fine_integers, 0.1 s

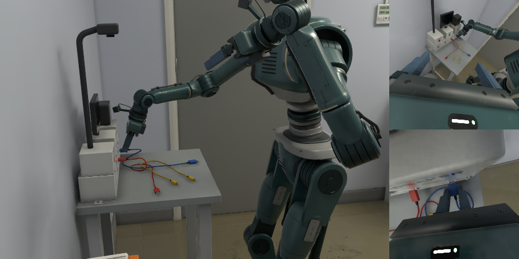R 584 -280 52, 39 -1 -92, -2 -100 0, 20. L 314 280 447, 46 -74 -50, -84 -54 3, 110. Base. Camera 554 1237 576, -15 -94 -29, -99 17 -2
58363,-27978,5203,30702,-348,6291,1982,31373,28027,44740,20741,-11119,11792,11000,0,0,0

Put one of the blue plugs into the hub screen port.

59562,-27965,5096,30658,-357,6539,0,31539,28006,44659,20749,-11111,11767,11000,24,1,4
